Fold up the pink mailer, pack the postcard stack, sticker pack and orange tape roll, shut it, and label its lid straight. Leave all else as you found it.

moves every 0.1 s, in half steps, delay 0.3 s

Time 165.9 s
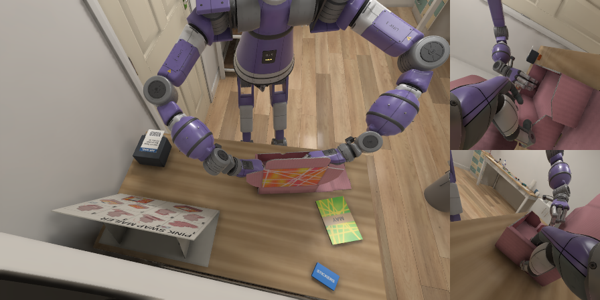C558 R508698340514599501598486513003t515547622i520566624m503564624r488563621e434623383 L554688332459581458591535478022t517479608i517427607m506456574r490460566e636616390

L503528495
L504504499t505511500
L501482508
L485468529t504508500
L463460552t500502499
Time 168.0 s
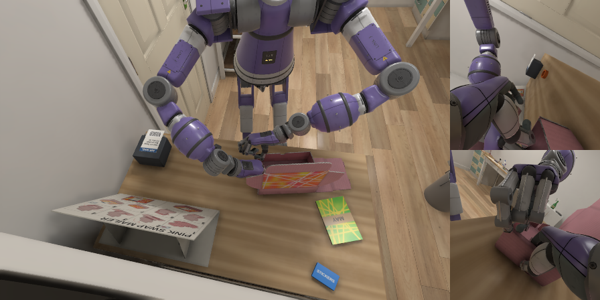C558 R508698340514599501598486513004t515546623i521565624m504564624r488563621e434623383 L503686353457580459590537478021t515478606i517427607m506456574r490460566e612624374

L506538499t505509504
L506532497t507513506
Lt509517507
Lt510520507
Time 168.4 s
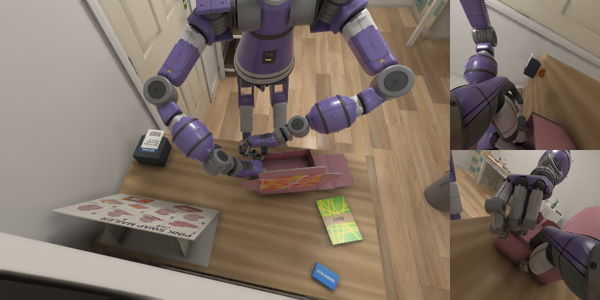C558 R508698340514599500598486512004t515545623i522565624m504563624r488562621e434623383 L503688353457580458590537478012t510469602i517427607m506456574r490460566e612626375

Lt512522507
Lt513523506
Lt514524505
Lt515525504
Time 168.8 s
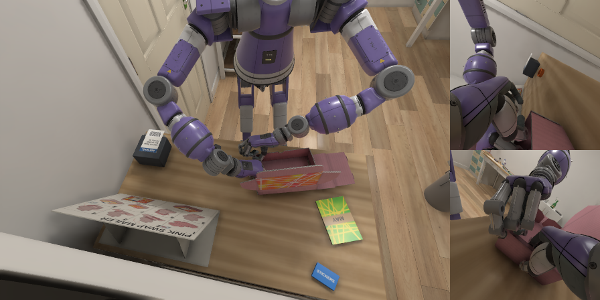C558 R508698340514599500598486512004t515545623i522565624m504563624r488562621e434623383 L503688354457580458590536477012t510469603i517427607m506456574r490460566e612626375

Rt502518492i499488496m500494497 L503532493t514525503
Rt500505498i500496499m500498499r500499500 L495512493t513525502
Rt500499500i500501500m500501500r500501500 L489490496t513525502
Rt500498500i500501500m500501500r500501500 L491470506t511521500
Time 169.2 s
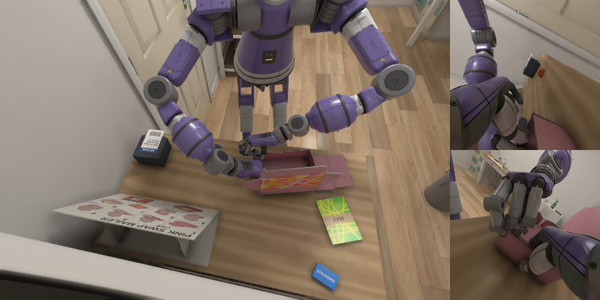C558 R508698340514599500598486512004t515546623i522565624m504563624r488562621e434623383 L503687354458580458591536477016t511473606i517427607m506456574r490460566e612624374

Rt500498500i500501500m500502500r500502500 L508456521t511513498
Rt500497500i500501500m500502500r500503500 L541452533t505502498
Rt500491500i500506500m500506500r500506500 L570462536t496487498
Rt500478500i500514500m500511500r500511500 L594478521t493485498
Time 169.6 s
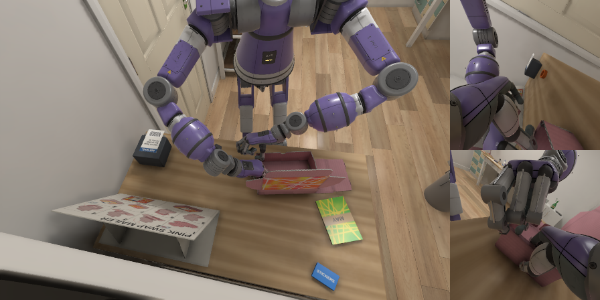C558 R508698340514599501598486513008t515543623i522568625m504565625r487563621e434623383 L502682355458581459591536478039t522496609i517427607m506456574r490460566e612619372

R500496500t500479501m500511500r500510500 L603490505t494488498
R500468500i499507500m500506500r500506500 L605498495504498499500t497493499
R502440500i499500501m500500501r500501500 L606500488510494498500
R502426502i499497500m500497500 L603504476517486495500
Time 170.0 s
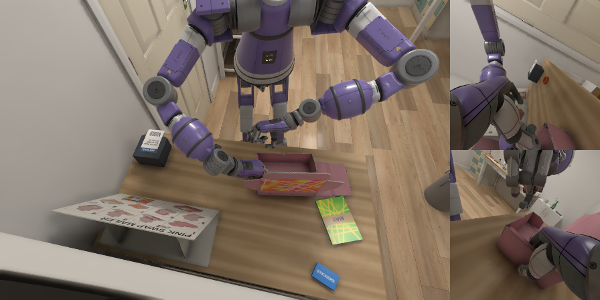C558 R508698340514599501598486513024t515534623i522574625m504571625r487570621e434623383 L514676360457580458590537479029t520486608i517427607m506456574r490460566e625615378

R509430502i500496500m500498500e485460495 L602510467525480493500
R529440501503506504500t500499500i500496500 L599512463529478492500
R553452500502514510500i500496500 L603512462529478491500
R584476501501522514500 L601512463527478491500
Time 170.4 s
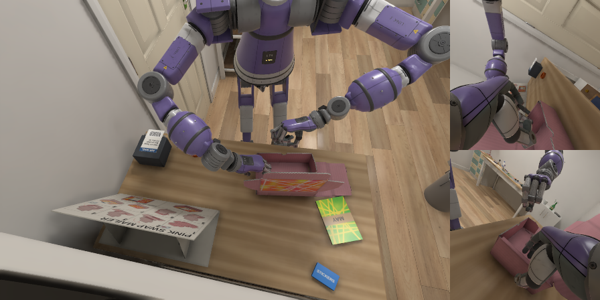C558 R508687340514599500598486513044t515519624i521580626m504576625r487576621e431618383 L537675358460583461592537485023t517479607i517427607m506456574r490460566e639608391

R600500500499526516500i500499500 L603512462529478491500
R587532500501522514500e568486451 L603514462529478491500e508464511
R559556499500516508500e558506465 L601514463529478491500e508480513
R526576499e538530485 L597524463527478491500e506500511
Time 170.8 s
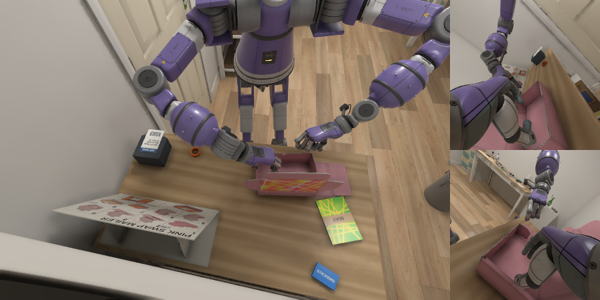C558 R521678340507600500600493501042t515519624i521575625m504575625r487575621e437609375 L561678350471592475594532510023t517479607i517427607m506456574r490460566e645595396

R508582500500504502500 L593536464521482492500e503518506
R500574500 L579556465513490495500e498546500
R500562500 L564576470e490562492
R500550500 L541582480502498500500
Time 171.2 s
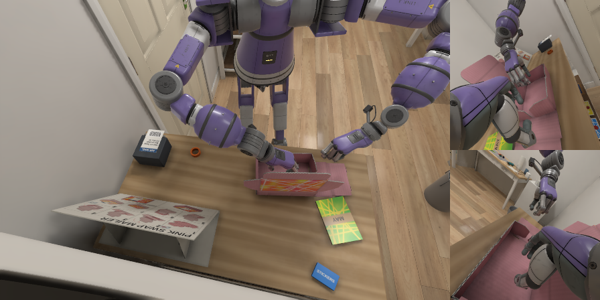C558 R531688340501600500600499492042t515518624i521575625m504575625r487575621e446611370 L579682344478597488593524528023t517479607i517427607m506456574r490460566e646593399

R500536498 L522568486
R498522500 L509542494
L504518497
Rt500504500i500499500m500499500
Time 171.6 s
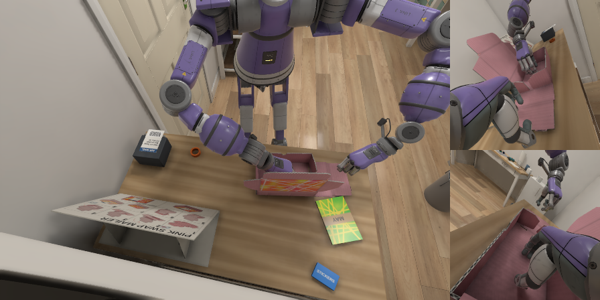C558 R532701340501600500600499491043t516517624i521575625m504575625r487575621e450619371 L594697338480598494592521534023t517479607i517427607m506456574r490460566e643606396

Rt500508500i500496500m500498500
Rt500512499i500494500m500497500
hold
L501498496
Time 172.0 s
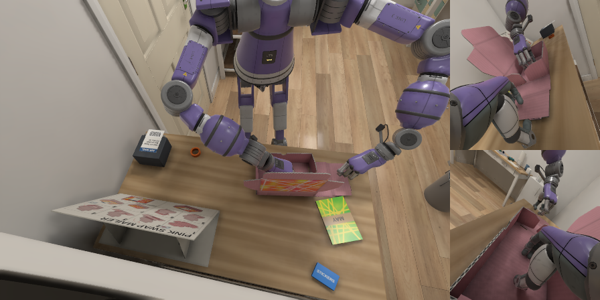C558 R532701340500600499600500491043t516517624i521574625m504575625r487575621e450619370 L594701338480598493592521534023t517479607i517427607m506456574r490460566e643608396

Rt500508499i500496499
Rt500506500i500498500m500501500
Rt499505500m500502500
Rt499503500i499500500
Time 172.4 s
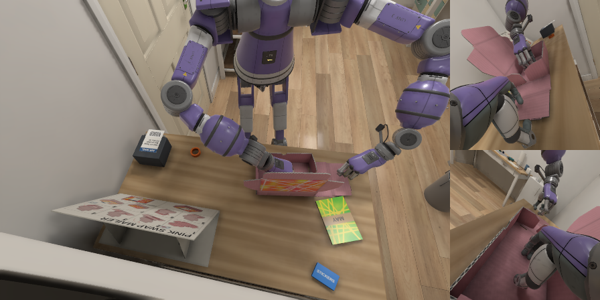C558 R532701339501600499600499491040t516518624i521574625m504572625r487575621e450619370 L594701338480598493592521534023t517479607i517427607m506456574r490460566e643608396

Rt499502500
Ri500501500 L499506492500502498500
L495516485500508498500
Rt500501500m500501500 L494524479502510498500
L494524479502510498500
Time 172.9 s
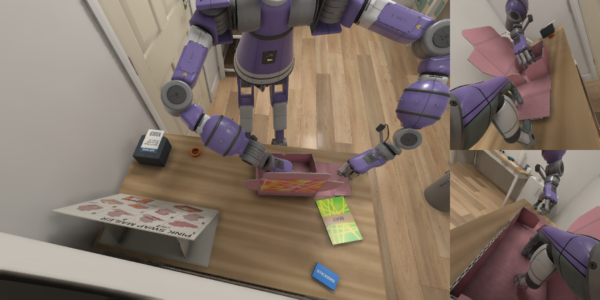C558 R532701340500600500600500491040t516518624i521573625m504574625r487575621e450619370 L595701338480598493592521534023t517479607i517427607m506456574r490460566e642608395

Rt499502500 L493518485502508498500
Rt499504500i499500500 L488510492
Rt499505500i500499500m500499500 L486508499
R496522503t500506500 L482506499
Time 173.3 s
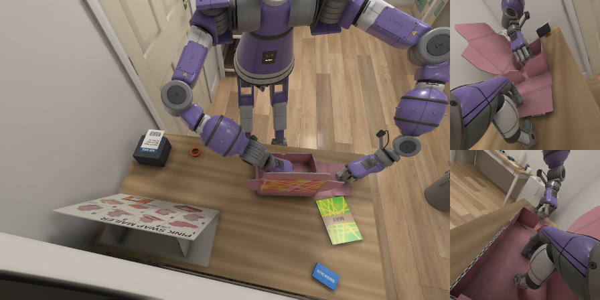C558 R532701339500600500600500491041t516518624i521573625m504574625r487575621e450619370 L594704334481598495594519528023t517479607i517427607m506456574r490460566e638611391

Rt500507500i500498500 L482506501
L482506501t501499500
Rt500506500 L486506501t501498500
Rt500504500i500499500 Lt502497500
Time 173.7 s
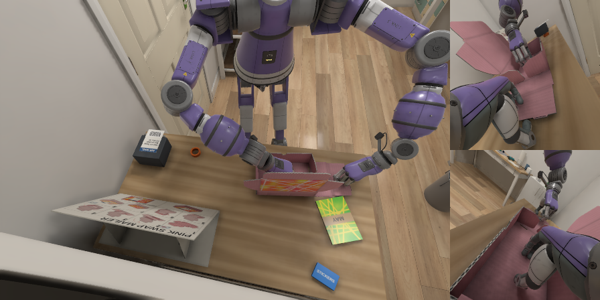C558 R532701340500600499600500491040t516518624i521573625m504574625r487575621e450619370 L591705334482598495595518527023t516480606i517427607m506456574r490460566e637611389

Rt500503500m500501500 L488502500t502497500
Ri500501500 L486498501t502496500
Rt499503500 L486490501
L484484501
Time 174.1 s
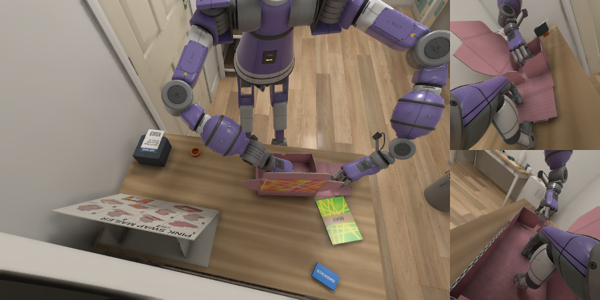C558 R532701340500600499600500491040t516518624i521573625m504573625r487575621e450619370 L590705334483598495595518527024t516481606i517427607m506456574r490460566e637611389

Rt499504500i500500501 L482478501t503494499
Rt499506500 L482474501
Ri500500501m500499500 L482474501
Rm500499500 L480476500t504493499
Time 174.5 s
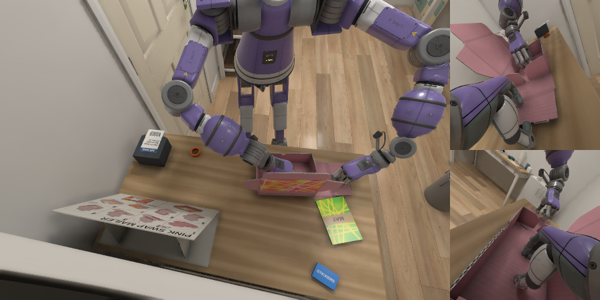C558 R532701339499600500600501491041t516517624i521572624m504574625r487575621e450618370 L589702334482598495595518527025t515481607i517427607m506456574r490460566e638609389

L478478500
Rt500505499i500501500m500501500 L478482502t504492498
Ri500502500 L478484502
Rt499504500 L478486502t503493499
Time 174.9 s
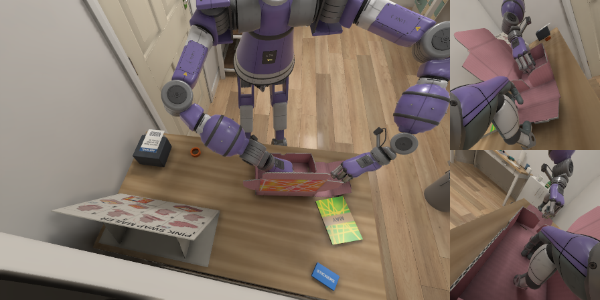C558 R532701339500600499600500491041t516517624i521572625m504573625r487575621e450619370 L587697334482598495595518526024t516481607i517427607m506456574r490460566e639605390

L506506499
Rt500506500i500500501 L548534495
Rm500499500 L560554495t501497501
Rt500506499i500499500 L536558497t501499501
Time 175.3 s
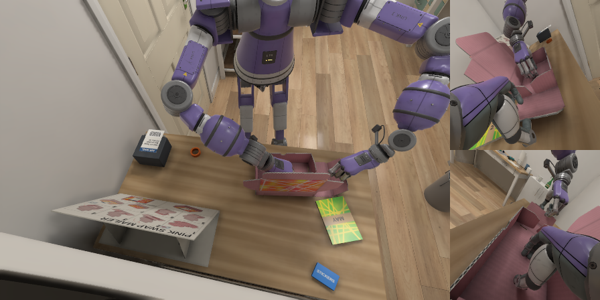C558 R532701339500600499600500491041t516517624i521572625m504574625r487575621e450619370 L584693334482598495595519526021t518477605i517427607m506456574r490460566e639603390

L514544497t498503501
Rt500505500i500501500 L504522497t498504500
Rm500501500 L487506498t498504500
L462500501
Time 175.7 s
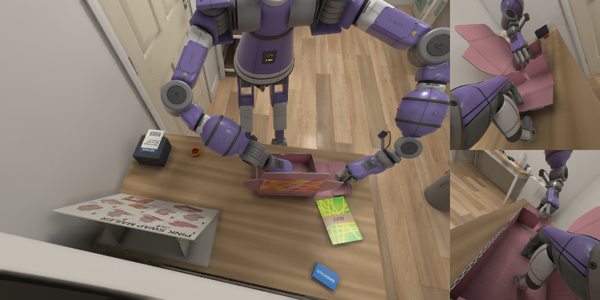C558 R532701339500600499600500491041t516517624i521572625m504573625r487575621e450619370 L593704334482598496595519526018t519475607i517427607m506456574r490460566e638611390

L449482501497504507500t499502500
L459458498495512515500
Rt499506500 L467442496494512522500
Ri500499500m500499500 L467440498497508525500
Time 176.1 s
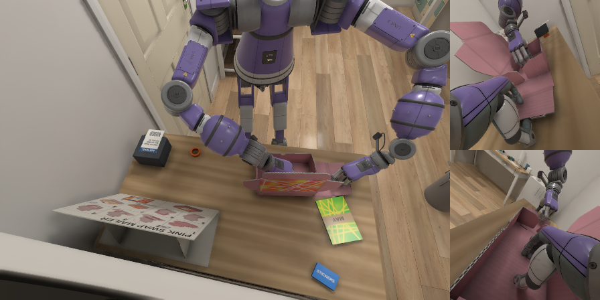C558 R532701339500600499600500491041t516517624i521572625m504574625r487575621e450619370 L588704334481598496595519526022t517479606i517427607m506456574r490460566e637611389

L464444501497502525500t500499500
L460446501496502523500
L456450502496500521500e507492507
Rt500505500i500500501 L452454503497500519500
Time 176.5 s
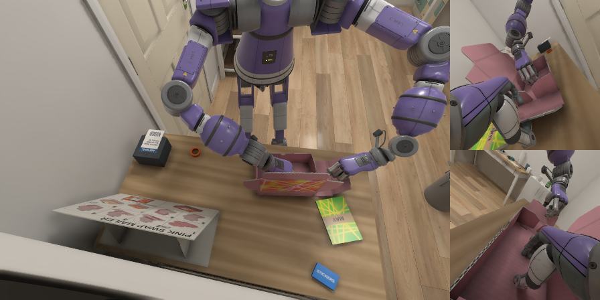C558 R532701339500600500600500491041t516517624i521572625m504574625r487575621e450619370 L579691334465593493591536519023t516480606i517427607m506456574r490460566e639610391

L446464504499500516500
Rt499504500i500501501m500501501 L440472503499500514500
L436480504t501498499
Rt499504500i500502500 L431490503499500506500
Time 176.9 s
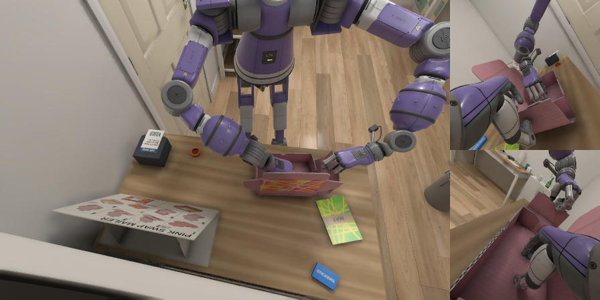C558 R532701339500600499600500491041t516517624i521572625m504573625r487575621e450619370 L571682334454588490586547517023t516480607i517427607m506456574r490460566e640608392

Rt499503500 L447498502t501497500
Lm500502498
Ri500502500 L519500494m500502498
L561490487m500501500
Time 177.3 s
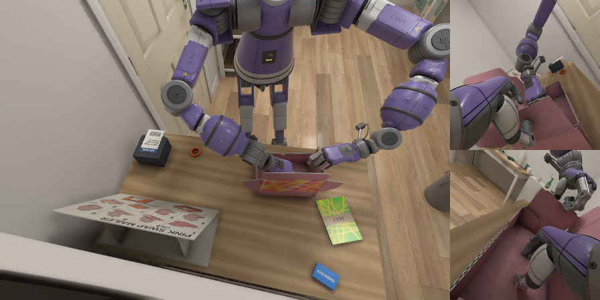C558 R532701339500600499600500491041t516517624i521572625m504574625r487575621e450619370 L556677336449585490584552516023t516480606i517427607m506455575r490460566e639609390

L582482483502504491500
L579480487505512481500
Rt499504500 L571478489505516473500t500501500
Ri500501501 L566482494504518469500m500499500
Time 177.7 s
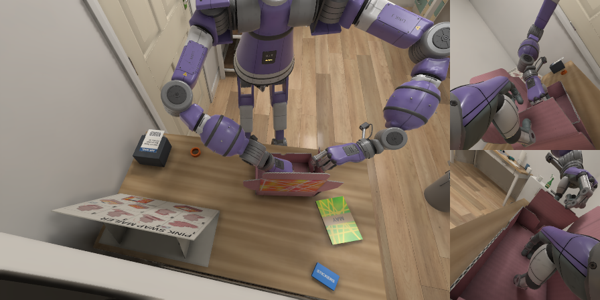C558 R532701339500600499600500491041t516517624i521573625m504574625r487575621e450619370 L564676334449585490584552517020t517477606i517427607m506457574r490460566e640608392

L572492495503520473500
Rt499505500 L586504492503518483500t500501500e494484491
Rt499504500i500501500 L594514491501516494500e492502489
L596518492502514498500
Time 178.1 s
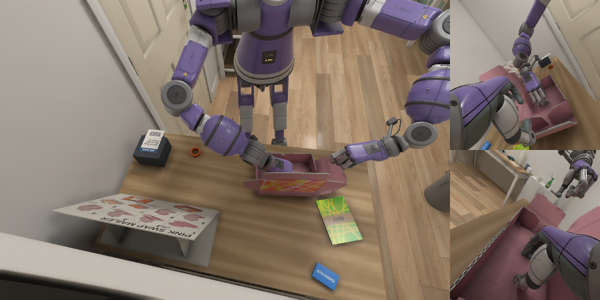C558 R532701339500600499600500491041t516517624i521572625m504574625r487575621e450619370 L582671333466594498594534506021t517478606i517427607m506456574r490460566e641598392

Rt499503500 L572516495502510498500
Ri500502500 L534508496
L506504497500502500500
hold
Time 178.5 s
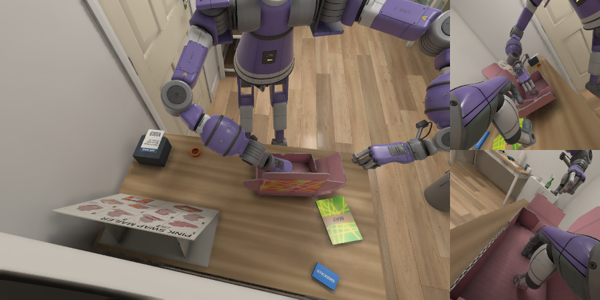C558 R532701339500600499600500491041t516517624i521573625m504574625r487575621e450619370 L600674333469595501595531497022t517479606i517427607m506456574r490460566e640600390

hold
Rt499504500i500501501
Ri500500501
hold
Ri500501500 L501504496
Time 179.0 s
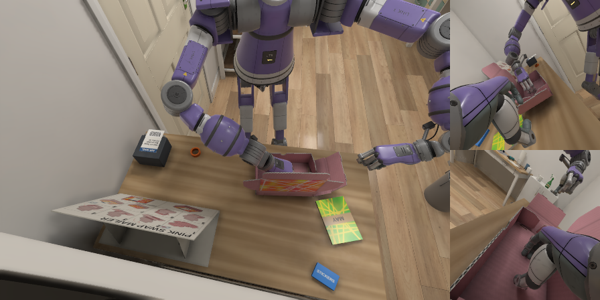C558 R532701339500600499600500491042t516517624i521573625m504574625r487575621e450619370 L601674333469595501595531496022t517479606i517427607m506456574r490460566e640600390

hold
Rt499503500 L500502498
hold
Ri500502500
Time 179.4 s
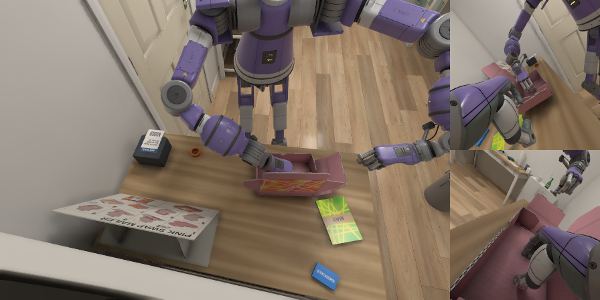C558 R532701339500600499600500491041t516517624i521573625m504574625r487575621e450619370 L601675332469595501595531496022t517479606i517427607m506456574r490460566e639601389

Li500500501
Lt500503505i500496507m500500505r500500502
Lt501511514i500485515m499497522r499501516
Lt501523517i501474515m498475543r498487542
Lt498528511i503476509m498449544r498457553
Lt498522503i505487503m499443526r498433536
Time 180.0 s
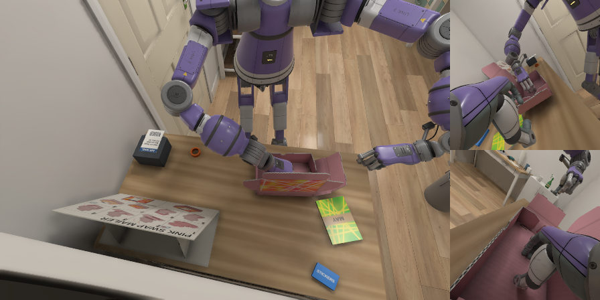C558 R532701339500600499600500491042t516517624i521573625m504574625r487575621e450619370 L601675333469595501595531496025t517481609i516424612m506456578r490460567e639601389

Lt498511499i504495500m500461507r499452513
Li502497499m500483499
Lr500491498
Rt499504500i500500501 L502504498t500498501i500501501m500500499r500496499
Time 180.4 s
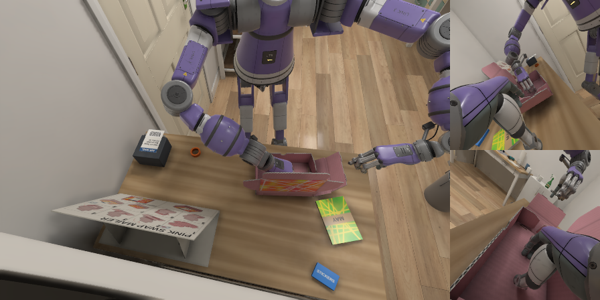C558 R532701339500600499600500491042t516517624i521573625m504574625r487575621e450618370 L601675333469595501595531496090t516509624i519397625m504411626r488421623e639601389

Rt500505500 L508514500t500493502i500502501m500502500
L514524501t500498500m500503500r500503500
L517528503t500497501i500503501
Rt499504500i500501500 L514528501t500491502i500507501m500505500r500505500
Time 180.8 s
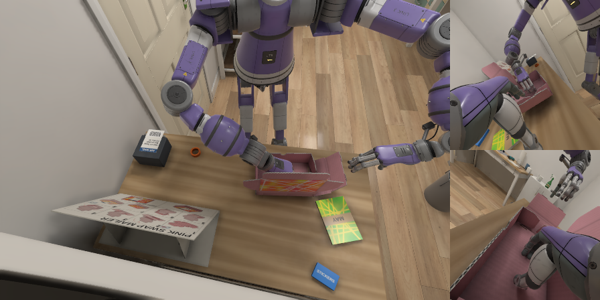C558 R532701339500600499600500491042t516517624i521573625m504574625r487575621e450618370 L601675333469595501595531496096t515512623i521397625m504394625r487396622e639601389

L502530502t500497500i500502500m500503500r500503500
Rt499503500 L488530500500500502500t500496501i500499500r500504500
L482530499t500487501i500504501m500504501r500503500
L484528499501500504500t500499499i500503499m500506500r500505500
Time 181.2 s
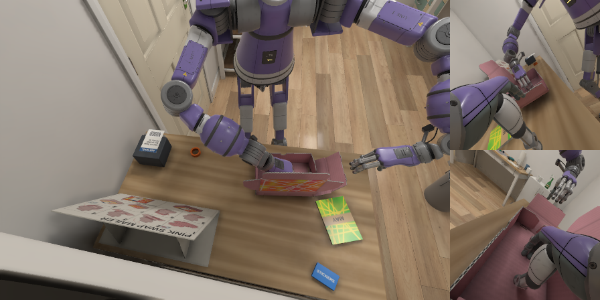C558 R532701339500600499600500491041t516517624i521573625m504574625r487575621e450619370 L604680333469595501595531496087t515503626i521403627m504399625r487400621e638605389

L484526499i500501499
Rt499502500i500502500 L479522498501500504500t499505498i500501498m500505500r500505500
L469506500501500504500t500499499i500503499m500505500
L458490502501500506500t500496500i500504500m500505500r500505500
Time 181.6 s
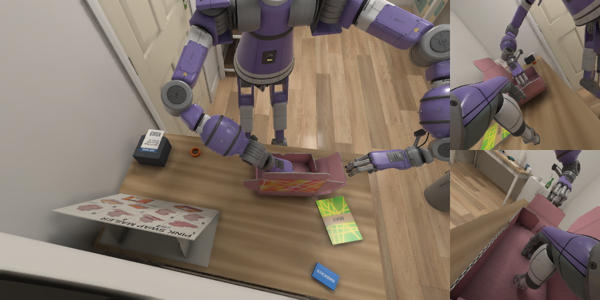C558 R532701339500600499600500491041t516517624i521573625m504574625r487575621e450619370 L600686334467594502594533496077t515497626i521406626m504404625r488405621e636609387

Rt499503500i500501500 L454480503499500506500t500495500i500505500m500504500
Rt499505500 L454478503499500506500t500493501i500505501m500502500r500505500
Ri500500501 L455478500499500506500t500482500i500511500m500505500
L453480501501500508500t501480499i500512500m500506500r500505500e499488496
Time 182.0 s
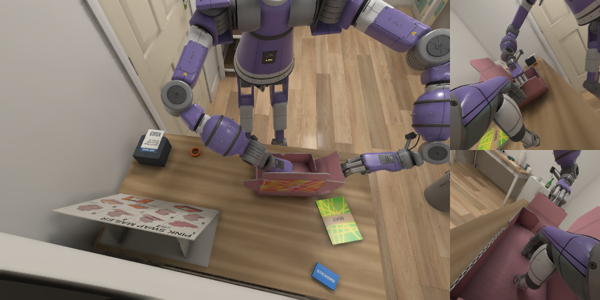C558 R532701339500600499600500491042t516517624i521573625m504574625r487575621e450619370 L594687334464593502593536496074t515498624i521408625m504410625r488409621e636609387

Rt500506500 L449488501502500510500t502472495i500517498m500509499
Rt499505500 L445496502501500514500t502476493i500517497m500513498r500505500
Rt499504500i500501500 L443504502501500514500t499512501i500497500m500502500r500504500
L443508502501500514500t498518503i500493501m500501501r500505500
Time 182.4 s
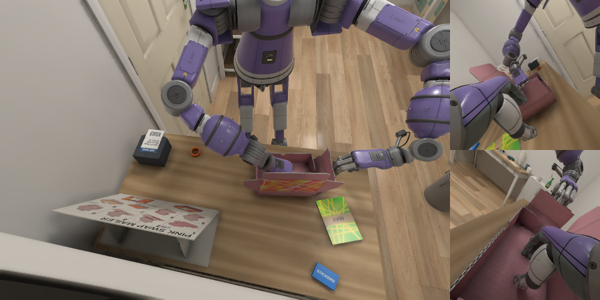C558 R532701339500600499600500491041t516517624i521573625m504574625r487575621e450619370 L583682335459591502591541496045t516479624i521421625m504417625r488415621e636606387

Rt499503500 L443512502502500510500m500498502
L445518502r500503500
L449522501499500492500
Ri500502500 L454526503498500480500i500498501m500499500
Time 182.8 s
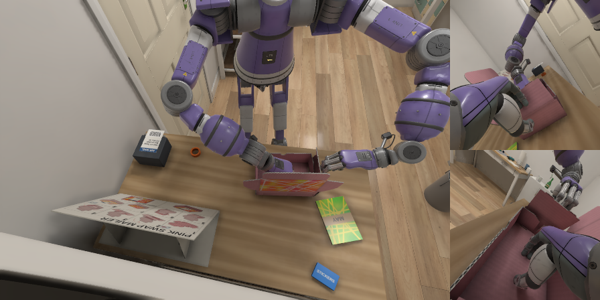C558 R532701339500600499600500491041t516517624i521573625m504574625r487575621e450619370 L571682336450587503587550496042t515481624i521424625m504424625r488421621e634610385

Rt499503500 L464526503498500470500i500497501m500496500
L476526501499500464500i500499500
Rt499502500 L486526499499500462500i500501500
L492526500499500464500t500498500i500503500m500502501r500502500
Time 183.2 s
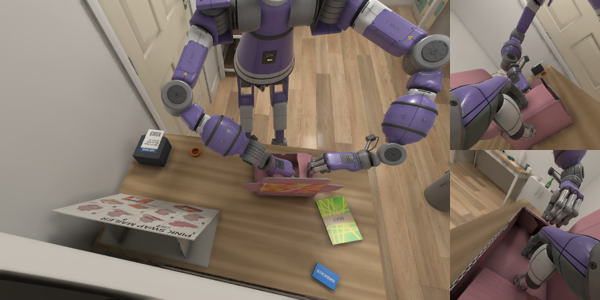C558 R532701339500600499600500491041t516517624i521573625m504574625r487575621e450619370 L561686336457590502590543496044t515483624i521423625m504426625r488423621e631609381

L496530501499500464500t500493499i500504499m500501501r500505500
Rt499503500 L500528498498500466500t500493499
Ri500501501 L503520495499500476500i500502500e474480480
Rt500504500 L506518497499500484500t500496500i500502500m500502500e486496490
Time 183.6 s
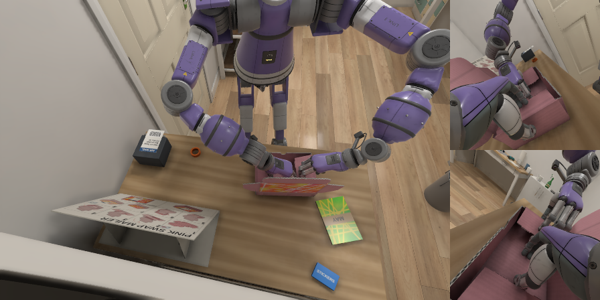C558 R532701339500600499600500491041t516517624i521573625m504574625r487575621e450619370 L559690337479598501598521496045t515483624i521424625m504422624r488423621e627603377

L507518497500500490500i500503500e493504495
L509518496501500494500e495508497
Ri500501500 L512518498e500512502
Rt499503500 L514520497m500502500
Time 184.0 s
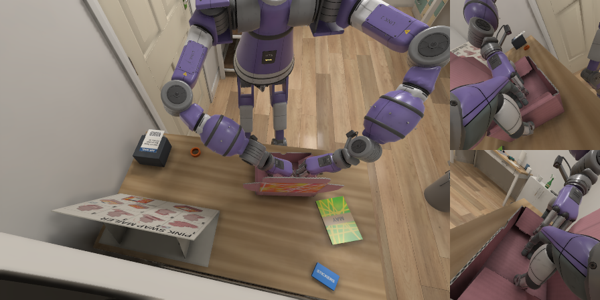C558 R532701339500600499600500491041t516517624i521573625m504574625r487575621e450619370 L559694337497600500600503496036t515476623i521426625m504424625r488427621e621598372

L516520497500498502500r500501500
Rt499502500 L516520497501498504500
L518518497503500504500r500501500
L518516497503500506500r500501500
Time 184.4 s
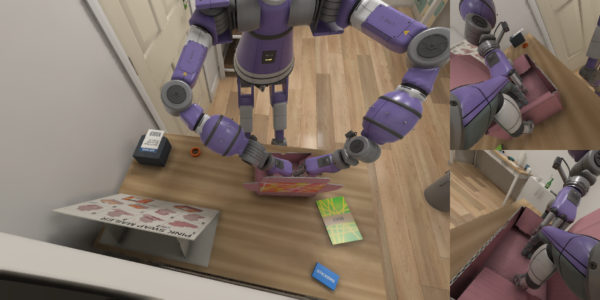C558 R532701339500600499600500491041t516518624i521573625m504574625r487575621e450619370 L560695336498600500600502495035t515474623i521426625m504424625r488426621e622600373

L518516497501498506500r500501500
L518514497501498506500r500501500
L518512497501498506500r500501500
L516512497501498506500r500501500
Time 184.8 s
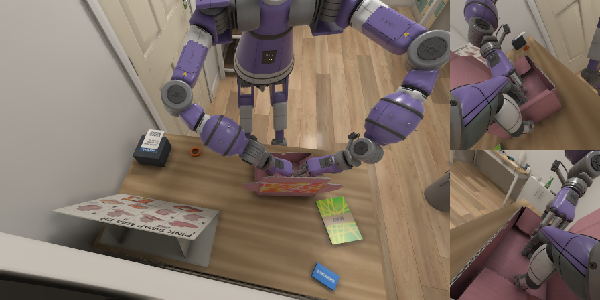C558 R532701339500600499600500491041t516518624i521573625m504574625r487575621e450619370 L561696336491600500600509495036t515474623i521424625m504422625r488425622e625603375

hold
L513510495r500501500
hold
hold
